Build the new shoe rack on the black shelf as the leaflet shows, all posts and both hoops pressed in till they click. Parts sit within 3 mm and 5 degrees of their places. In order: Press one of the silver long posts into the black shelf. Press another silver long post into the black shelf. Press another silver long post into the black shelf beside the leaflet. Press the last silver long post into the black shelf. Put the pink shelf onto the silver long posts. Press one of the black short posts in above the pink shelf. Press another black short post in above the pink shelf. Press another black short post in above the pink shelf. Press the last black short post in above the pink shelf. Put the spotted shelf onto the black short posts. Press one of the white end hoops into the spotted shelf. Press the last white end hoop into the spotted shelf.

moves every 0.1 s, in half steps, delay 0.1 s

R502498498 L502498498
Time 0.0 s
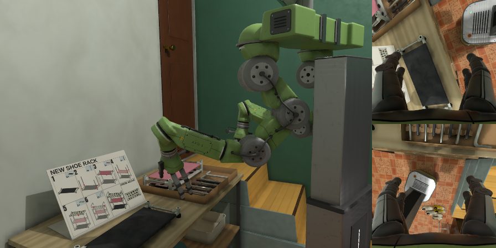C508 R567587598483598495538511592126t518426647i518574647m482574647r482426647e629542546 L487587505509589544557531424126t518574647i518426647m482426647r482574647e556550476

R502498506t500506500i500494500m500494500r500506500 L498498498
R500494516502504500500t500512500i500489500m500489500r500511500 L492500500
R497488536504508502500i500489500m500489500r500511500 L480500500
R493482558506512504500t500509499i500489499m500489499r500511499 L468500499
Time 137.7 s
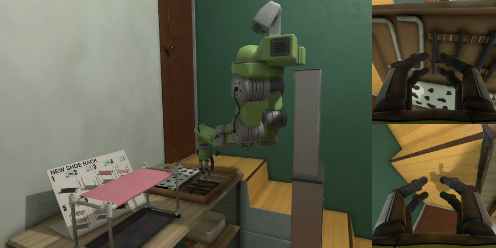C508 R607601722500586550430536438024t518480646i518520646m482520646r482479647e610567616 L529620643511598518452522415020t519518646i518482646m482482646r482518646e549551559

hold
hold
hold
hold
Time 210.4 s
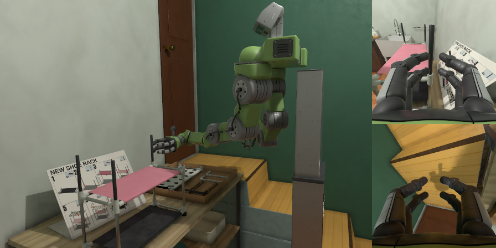C508 R609602723500586550430536438024t518480646i518520646m482520646r482479647e610568617 L463569583436505423423496564017t519517646i518484646m482484646r482517645e538549564

L486528528536492499500
L492534520538490501500
L498536514540490501500r500501501
L504538512538488501500
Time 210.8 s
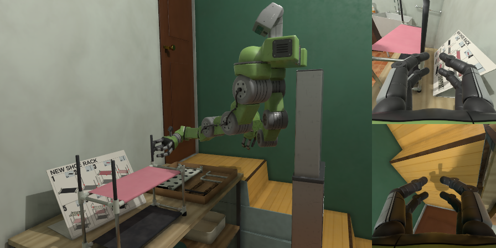C508 R609602723500586550430536438024t518480646i518520646m482520646r482479647e610568617 L460576590441524423419481556019t519518647i518483646m482482647r482518646e533542572

L508536512538486501500
L510536510536484501500
L512538510536484501500
L514538510536484503500
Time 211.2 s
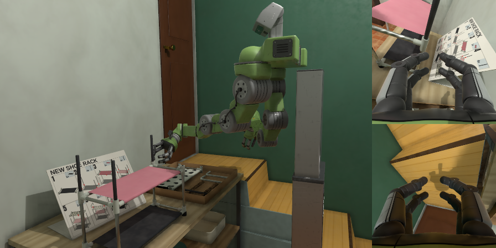C508 R609602723500586550430536438024t518480646i518520646m482520646r482479647e610568617 L461585593448544427415467540019t519518647i518482646m482482647r482518647e531540573

L516536510536482503500
L518536508534482503500
L518534510534480501500
L520534512534480501500
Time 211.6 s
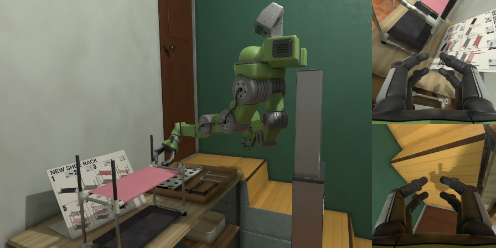C508 R609602723500586550430536438024t518480646i518520646m482520646r482479647e610568617 L465593596456561434412458520019t519518647i518482646m482482647r482518647e530540572

L522532514534480501500
L524532512532478501500
L524530512532478501500
L526530512532478499500
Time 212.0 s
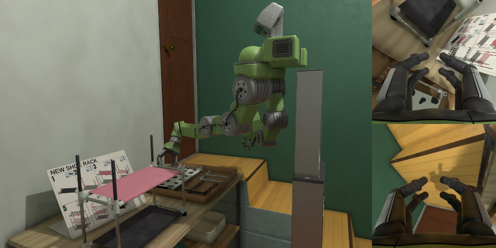C508 R609602723500586550430536438024t518480646i518520646m482520646r482479647e610568617 L469601600465575444411455496019t519518647i518482646m482482647r482518647e531542569

L528530512532478499500
L528528512532476499500
L530526515530476497500
L532524515530476495500
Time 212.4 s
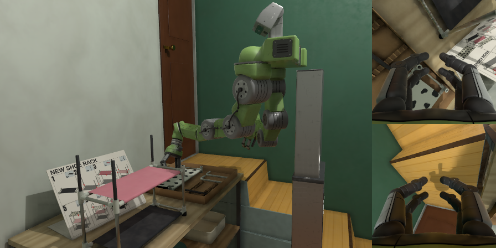C508 R609602723500586550430536438024t518480646i518520646m482520646r482479647e610568617 L475608603474587458413460471019t519518647i518482646m482482647r482518647e532545564

L534522513530474495500
L536522511530474495500
L538518511528474492500
L540518509528474492500
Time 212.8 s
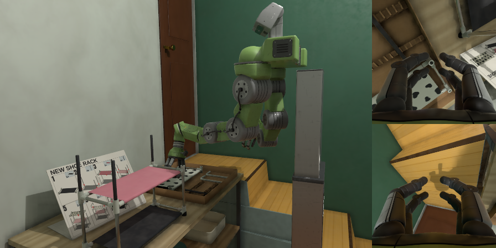C508 R609602723500586550430536438024t518480646i518520646m482520646r482479647e610568617 L482613607483595474419471448019t519518647i518482646m482482647r482518647e535548559

L542516507528474490500
L546516503526474488500
L550516499524472488500
L556518493524472486500
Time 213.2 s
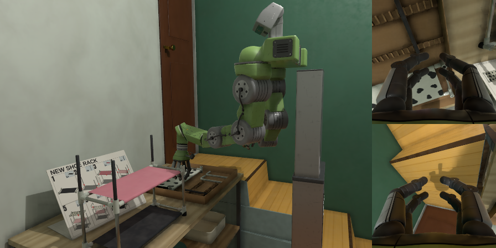C508 R609602723500586550430536438024t518480646i518520646m482520646r482479647e610568617 L491617610493599491430488430019t519518647i518482646m482482647r482518647e539552551

L560520485522474484500
L560522479520476484500
L550526483516482488500
L538530487512486490500
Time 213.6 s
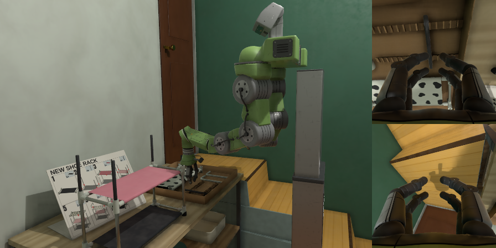C508 R609602723500586550430536438024t518480646i518520646m482520646r482479647e610568617 L504621608503600506445507417019t519518647i518482646m482482647r482518647e546557540

L522526494
L510520498
hold
hold
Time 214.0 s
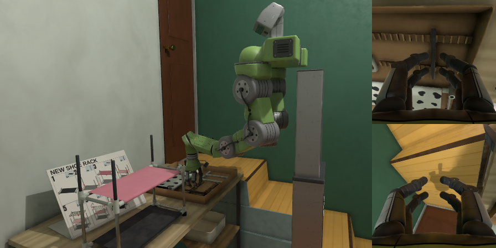C508 R609602723500586550430536438024t518480646i518520646m482520646r482479647e610568617 L509626607507599512450514414019t519518647i518482646m482482647r482518647e549560536

L500498496502500500500
hold
hold
hold
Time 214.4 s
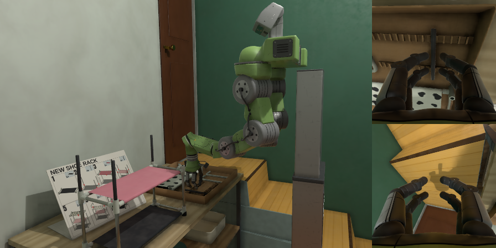C508 R609602723500586550430536438024t518480646i518520646m482520646r482479647e610568617 L509627607507599512450514414019t519518647i518482646m482482647r482518647e549560536

hold
hold
L500500500
hold
hold
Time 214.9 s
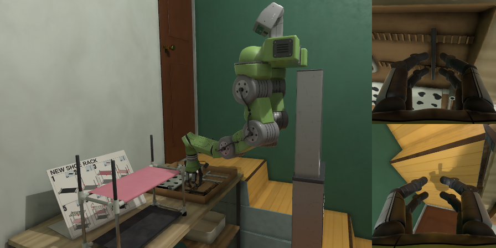C508 R609602723500586550430536438024t518480646i518520646m482520646r482479647e610568617 L509627607507599512450514414019t519518647i518482646m482482647r482518647e549560536

hold
L502506498
L502516500
L504524502
L504528504
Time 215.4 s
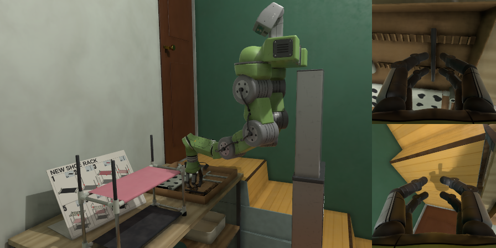C508 R609602723500586550430536438024t518480646i518520646m482520646r482479647e610568617 L509629607507599512450514414019t519518647i518482646m482482647r482518647e549560536

L502528502
L502526500
L502520500
L502514500
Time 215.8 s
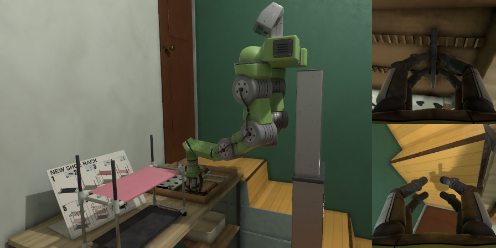C508 R609602723500586550430536438024t518480646i518520646m482520646r482479647e610568617 L510635608507599512450514414019t519518647i518482646m482482647r482518647e548562537

hold
L502502498
hold
hold
Lt500497500i500502500m500503500r500497500
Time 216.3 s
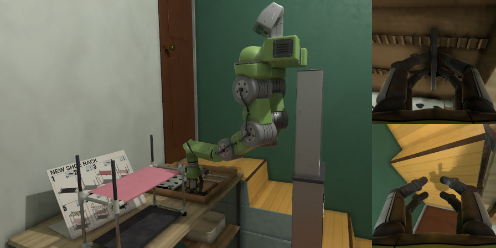C508 R609602723500586550430536438024t518480646i518520646m482520646r482479647e610568617 L510637609507599512450514414019t519518647i518482646m482482647r482518647e548562537

Lt500495500i500505500m500505500r500495500
Lt500495500m500505500r500495500
Lt500495500i500505500m500505500r500495500
Lt500495500i500505500m500505500r500495500
Lt500499500i500501500m500505500r500494500
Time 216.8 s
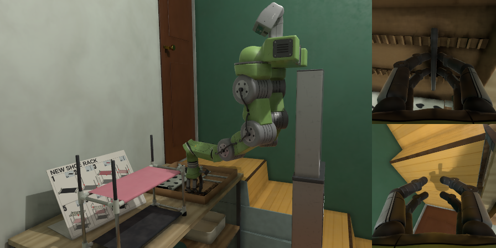C508 R609602723500586550430536438024t518480646i518520646m482520646r482479647e610568617 L510637609507599512450514414010t519513647i518486647m482487647r482513647e548562537

Lt500497498i500504498m500504498r500496498
Lt500494497i500509496m500509496r500491496
Lt500490495i500514494m500514493r500487493
Lr500487494
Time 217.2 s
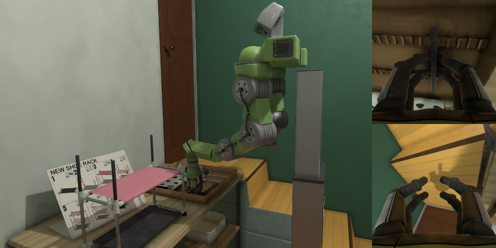C508 R609602723500586550430536438024t518480646i518520646m482520646r482479647e610568617 L510637609507599512450514414008t519511647i518488646m482488647r482512647e548562537

L500496498
L500492496
L500484496
L500472494
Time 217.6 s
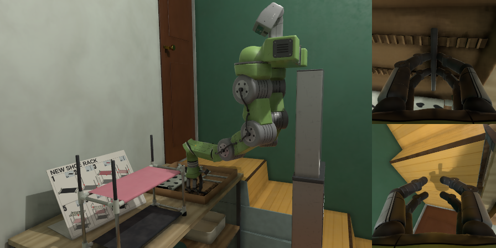C508 R609602723500586550430536438024t518480646i518520646m482520646r482479647e610568617 L510636608507599512450514414007t519511646i518488646m482488646r482511646e548562537

L496460494498504502500
L490454492496510508500
L486456490496516512500
L482462486494524516500e504500498
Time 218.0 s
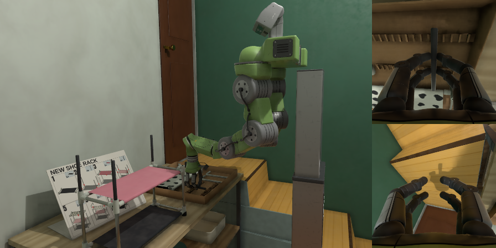C508 R609602723500586550430536438024t518480646i518520646m482520646r482479647e610568617 L508628607504599511446511417007t519511646i518488646m482488646r482511646e549560537

L478468482492528520500
L476470480490530522500
L474470482488530522500
L476470480488530522500
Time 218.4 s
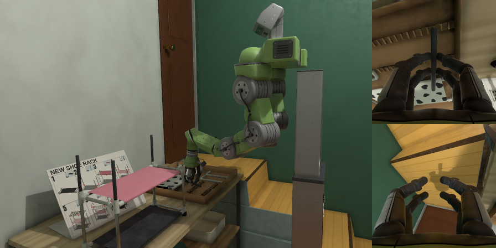C508 R609601723500586550430536438024t518480646i518520646m482520646r482479647e610568617 L503621604491599505429497429007t519511646i518488646m482488646r482511646e550561535

L476470478486530522500
L476470478484528520500
L476468478484528520500
L478466476482528520500
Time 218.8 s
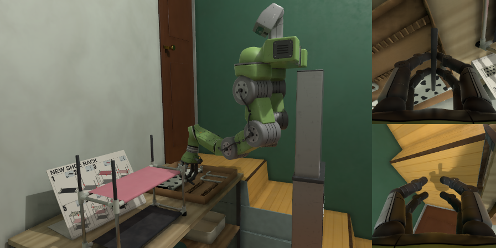C508 R609602723500586550430536438024t518480646i518520646m482520646r482479647e610568617 L497615600477597498418479447007t519511646i518488646m482488646r482511646e551560535

L478464476480528520500
L478462476480526520500
L478462476478526520500
L478460474476526518500
